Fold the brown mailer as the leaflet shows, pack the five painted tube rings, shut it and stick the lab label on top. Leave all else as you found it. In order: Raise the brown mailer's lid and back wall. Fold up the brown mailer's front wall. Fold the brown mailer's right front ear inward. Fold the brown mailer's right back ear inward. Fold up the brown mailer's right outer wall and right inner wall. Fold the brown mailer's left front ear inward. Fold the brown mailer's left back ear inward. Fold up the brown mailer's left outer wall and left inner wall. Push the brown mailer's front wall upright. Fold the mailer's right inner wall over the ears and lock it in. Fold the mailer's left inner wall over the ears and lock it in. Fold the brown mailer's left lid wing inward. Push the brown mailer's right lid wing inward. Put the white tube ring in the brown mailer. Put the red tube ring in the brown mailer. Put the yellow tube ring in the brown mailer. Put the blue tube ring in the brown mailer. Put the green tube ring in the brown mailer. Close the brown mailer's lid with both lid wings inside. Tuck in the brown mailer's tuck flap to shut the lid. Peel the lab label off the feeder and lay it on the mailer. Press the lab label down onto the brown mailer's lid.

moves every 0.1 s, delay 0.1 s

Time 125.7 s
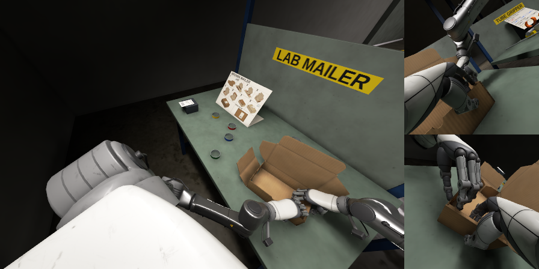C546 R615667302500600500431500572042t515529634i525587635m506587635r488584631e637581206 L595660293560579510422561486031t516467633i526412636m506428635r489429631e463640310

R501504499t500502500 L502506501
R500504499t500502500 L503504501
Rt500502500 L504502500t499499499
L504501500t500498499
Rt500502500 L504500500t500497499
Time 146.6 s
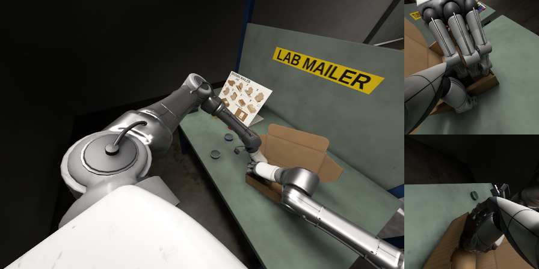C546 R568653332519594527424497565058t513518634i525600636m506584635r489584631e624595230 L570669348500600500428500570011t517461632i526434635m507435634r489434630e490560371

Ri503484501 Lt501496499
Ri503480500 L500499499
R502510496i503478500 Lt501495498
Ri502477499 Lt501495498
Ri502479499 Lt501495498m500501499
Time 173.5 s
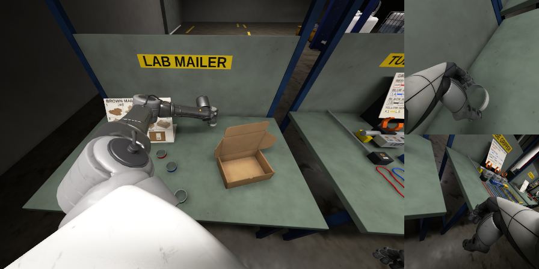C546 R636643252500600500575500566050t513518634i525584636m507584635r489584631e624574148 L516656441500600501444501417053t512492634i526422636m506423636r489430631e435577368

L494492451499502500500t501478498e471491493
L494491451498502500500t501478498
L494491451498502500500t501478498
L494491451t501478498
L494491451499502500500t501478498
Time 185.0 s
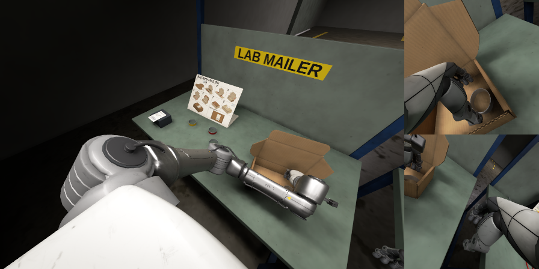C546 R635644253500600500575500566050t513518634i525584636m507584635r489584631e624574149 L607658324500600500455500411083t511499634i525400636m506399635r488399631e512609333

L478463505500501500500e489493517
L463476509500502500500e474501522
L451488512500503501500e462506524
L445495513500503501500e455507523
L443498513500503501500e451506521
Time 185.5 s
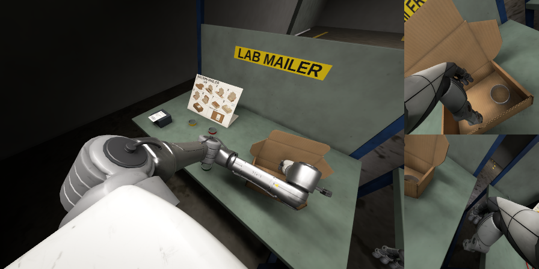C546 R635644253500600501575500566050t513518634i525584636m507584635r489584631e624574148 L589647328501600500451501413083t511499634i525400636m506399635r488399631e497610344

L443499513500502501500e450504520
L443498513500502501500e448501518
L443498513500503501500e446498516
L443499513500503501500e444495515
L443499513500502501500e443492513
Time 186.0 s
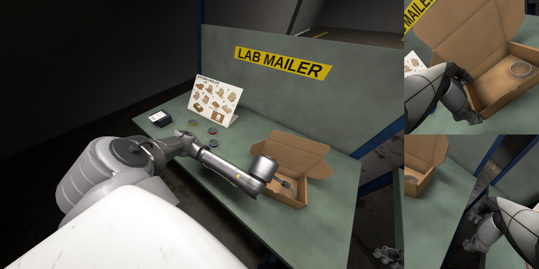C546 R636644253500600501575500566050t513518634i525584636m507584635r489584631e624574148 L561646335501600501447501415083t511499634i525400636m506399635r488399631e469610353

L443499513499502501500e441488511
L444498514499503501500e439483509
L446499518500503501500e438478508
L452500525500503501500e441472507
L462503535e448467507
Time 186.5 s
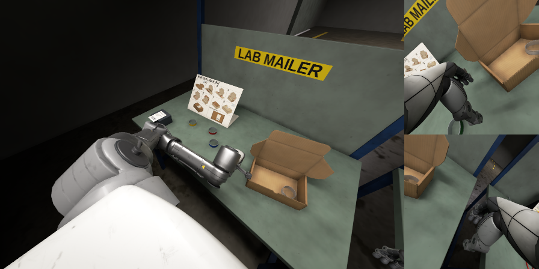C546 R636644253500600501575500566050t513518634i525584636m507584635r489584631e624574148 L534645344500600501443501418083t511499634i525400636m506399635r488399631e437600358

L474504543500502500500e459466506
L485505548500502500500e471468507
L491506550500503500500
L493505551
L493505551500502499500
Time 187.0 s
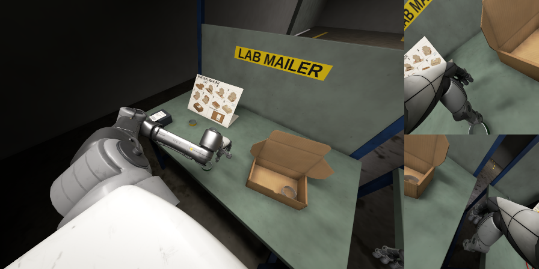C546 R636644253500600500575500566050t513518634i525584636m507584635r489584631e624574148 L525648368499600500439500420083t511499634i525400636m506399635r488399631e423585361

L494505551500502499500
L494506551501502499500
L494506550501502499500
L493505550501502500500e504488506
L494505550501502500500e507489507
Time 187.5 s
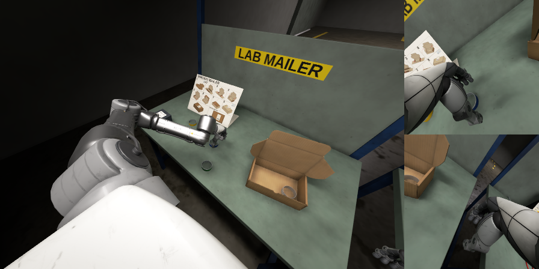C546 R636644253500600500575500566050t513518634i525584636m507584635r489584631e624574148 L522652395500600500436500423083t511499634i525400636m506399635r488399631e421577363

L494506551500502499500
L494506551500502499500
L494505550501502500500
L494506550501502500500
L495506548501502500500
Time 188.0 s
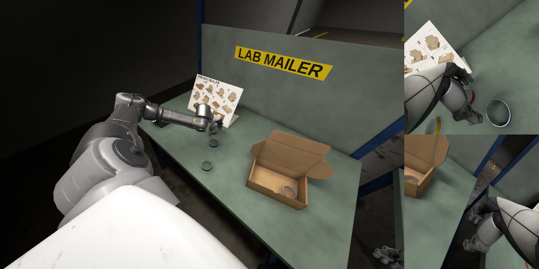C546 R636644252500600500575500566050t513518634i525584636m507584635r489584631e624574148 L520655419500600499433499426083t511499634i525400636m506399635r488399631e425574366

L496505542501502499500
L497503531
L498501516501501500500
hold
hold
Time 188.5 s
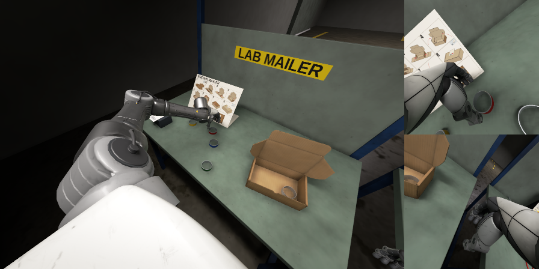C546 R636644252500600500575500566050t513518634i525584636m507584635r489584631e624574148 L518657435500600500431500428083t511499634i525400636m506399635r488399631e433573369

hold
hold
hold
L500500498
hold
L500499498
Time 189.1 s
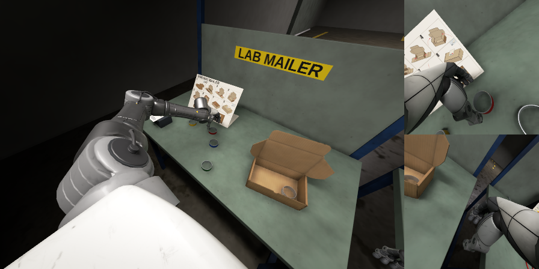C546 R636644252500600500575500566050t513518634i525584636m507584635r489584631e624574148 L518657435500600500431500427083t511499634i525400636m506399635r488399631e433573369

hold
L500499499
L500500499t500499500m500501500r500502500
L499506499t501495500i500503499m500505500r500505500
L499515500t501495500r500506500
L499521500t501495500i500504500m500505500r500506500
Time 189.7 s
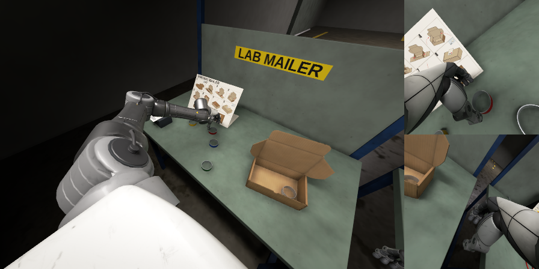C546 R636644252500600500575500566050t513518634i525584636m507584635r489584631e624574148 L518659435500600500431500428078t511496634i525402635m506402635r489402631e434574369

L499523500t501495500i500506500m500505500r500506500e511514499
L499522499t501495500i500506500m500505500r500505500e510513498
L500520499t501495500i500505500m500505500r500505500
L499513499t501495500i500506500m500505500r500505500
Lt501495500i500506500m501505500r500505500
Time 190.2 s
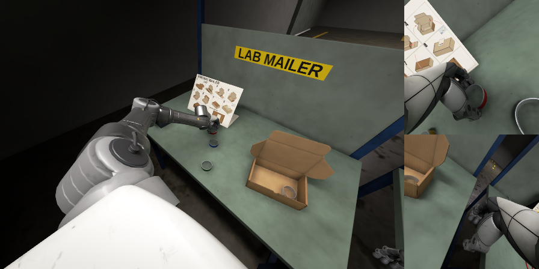C546 R636644252500600500575500566050t513518634i525584636m507584635r489584631e624574148 L518671435500600500431500428061t512488634i525411635m506411635r489412631e438582367

L499499499t501496500i500505500m501505500r500505500
Lt500501500i500500501m500505500r500505500
Lt500497500i500501500m499500500
Lt501488499i500506499m500501499
Lt501480498i499510499m500503499
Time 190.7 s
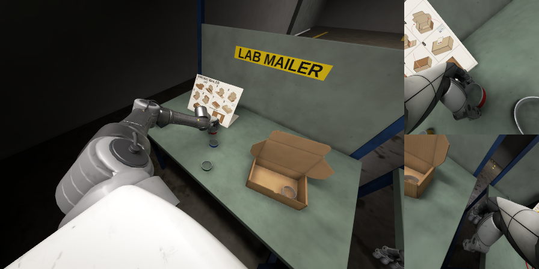C546 R636644252500600500575500566050t513518634i525584636m507584635r489584631e624574148 L518671435500600500431500428057t512487634i525413636m506414635r489418631e438582367

Lt501479497i499511499m500506499
Lt501479497i499513498m500507499
Lt501480497i499514498m500508499r500501500
Lt501480497
L499498499t501480497
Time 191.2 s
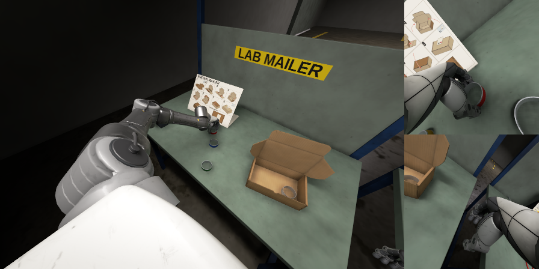C546 R636644252500600500575500566050t513518634i525584636m507584635r489584631e624574148 L518671435500600500431500428054t513484634i525413635m506414635r489419631e438582367

L500487499t501480497
L500473497t501480497
L501467483500499500500t501480497
L502472465500498500500t501480497
L504480451500498500500t501480497
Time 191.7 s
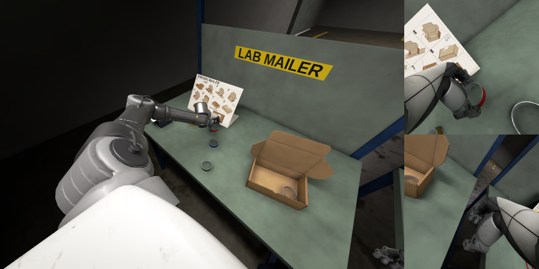C546 R636644252500600500575500566050t513518634i525584636m507584635r489584631e624574148 L518660429500600501432501426054t513484634i525414635m506414635r489419631e431577367

L506486445499498500500t501480497
L507490443499497500500t501480497
L507491442499497500500t501480497e488503494
L506491442499497500500t501480497
L506491442499498500500t501480497
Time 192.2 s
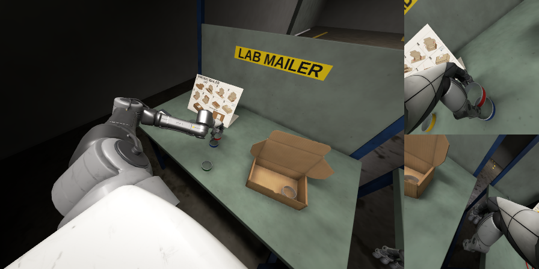C546 R636644253500600500575500566050t513518634i525584636m507584635r489584631e624574148 L522655403500600501436501423054t513484634i525414635m506414635r489419631e423578363

L506491441499498500500t501480497
L506491441499497500500t501480497
L506491442499497501500t501480497
L506491442499498501500t501480497e510517497
L506492442499498501500t501480497e514520497
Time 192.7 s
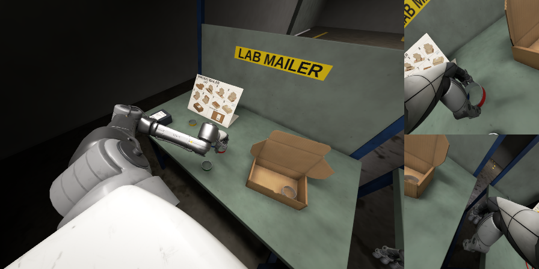C546 R636644253500600500575500566050t513518634i525584636m507584635r489584631e624574148 L525649371500600501440501420054t513484634i525414635m506414635r489419631e422586360

L507492441499497500500t501480497e519525496
L511492443499497501500t501480497
L518493447500497501500t500480497
L530495457500497501500t500480497
L541498469t500480497e559530495
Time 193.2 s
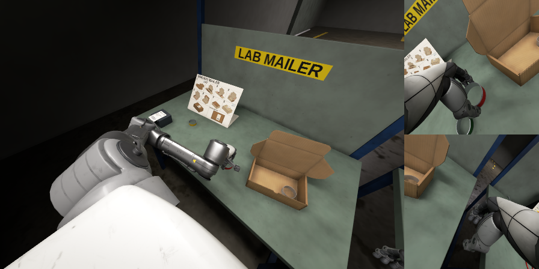C546 R636643253500600500575500566050t513518634i525584636m507584635r489584631e625574148 L531646346501600501445501417054t513484634i525414635m506414635r489419631e432598358

L548500479499498501500t500480497e562521496
L551501486499497500500t500480497e561516495
L551501489500497500500t500480497e558512493
L551501490500498500500t500480497e556509490
L550501490500498499500t500480497e554505489
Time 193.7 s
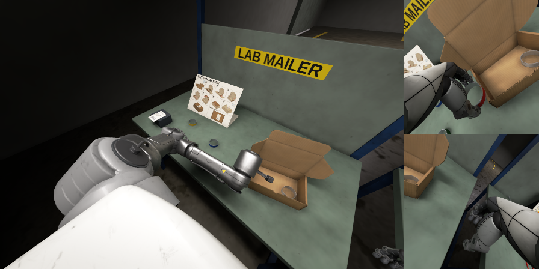C546 R636644253500600500575500566050t513518634i525584636m507584635r489584631e624574148 L559647337499600500449500414054t513484634i525414635m506414635r489419631e468610353

L550501490500497499500t500480497e552503487
L550501490500497499500t500480497e551500485
L550501491500498499500t500480497e550498484
L545501492501498499500t500480497e544497484
L539501493501498499500t500480497e537496485
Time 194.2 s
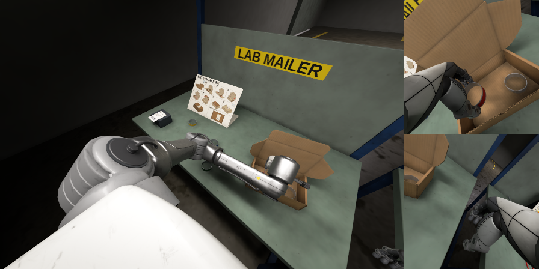C546 R635644253500600500575500566050t513518634i525584636m507584635r489584631e624574148 L585648333499600500453500412054t513484634i525414635m506414635r489419631e493610346

L524500495t500480497e523496490
Lt500480497
Lt500480497
Lt500480497
Lt500480497
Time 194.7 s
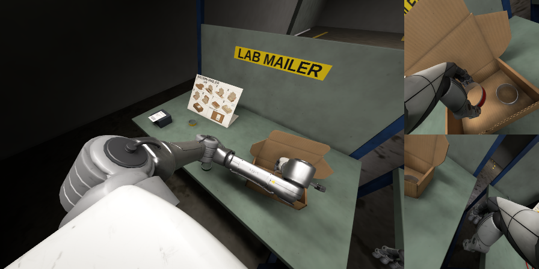C546 R635644253500600500575500566050t513518634i525584636m507584635r489584631e624574148 L592648331500600501454500411054t513484634i525414635m506414635r489419631e499609343

L499499500t500480497
Lt500480497
L499498501t500480497
L498498502t500480497
Lt500480497
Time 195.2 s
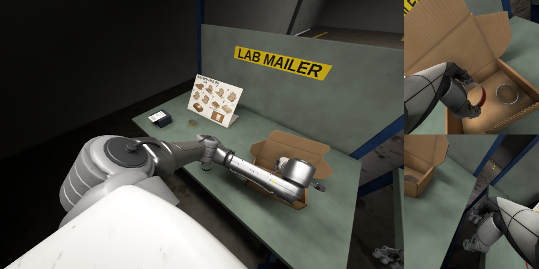C546 R635644253500600500575500566050t513518634i525584636m507584635r489584631e624574148 L592648332500600501454500411054t513484634i525414635m506414635r489419631e499609344

L498499500t500480497
Lt500480497
L499504499t500480497
L499515500t500480497m501507499
L498525500t500480497
L498532500t500480497
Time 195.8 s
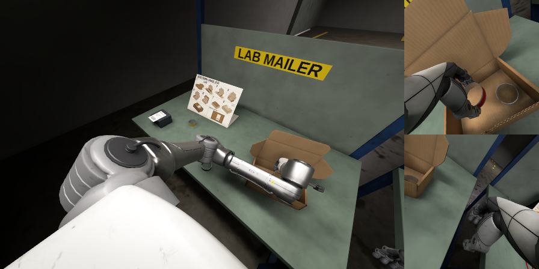C546 R635644253500600500575500566050t513518634i525584636m507584635r489584631e624574149 L592652332500600501454500411054t513484634i525414635m507414635r489419631e498611342

L499533500t500480497e497508493
L499531499t500480497e498507494
L499524500t500480497i498513499e499506494
L498518500t500480497e499505495
L498511500t500480497
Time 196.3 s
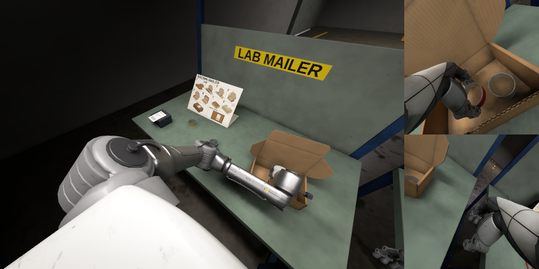C546 R635644253500600500575500566050t513518634i525584636m507584635r489584631e624574148 L592667332499600501454500411054t513484634i525414635m507414635r489419631e497614339

L498506500t500480496
Lt500480496
Lt500480496
Lt500480497
Lt500488499i499508499m500505499
Lt500498500i500501500m500501500
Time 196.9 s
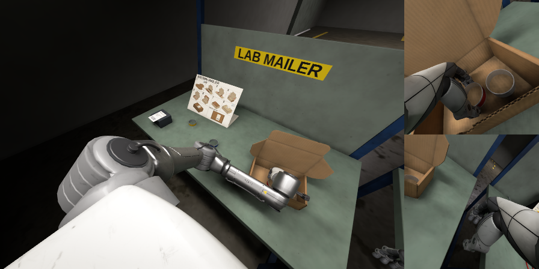C546 R635644253500600500575500566050t513518634i525584636m507584635r489584631e624574148 L592670332500600501454500411055t513485634i525414636m507414635r489419631e496615338

Lt500501500i500499500m500499500r500499500
hold
Li500499500m500499500r500498500
Lt500501500i500499500m500499500r500498500
Lt499504500i500496500m500496500r500495500
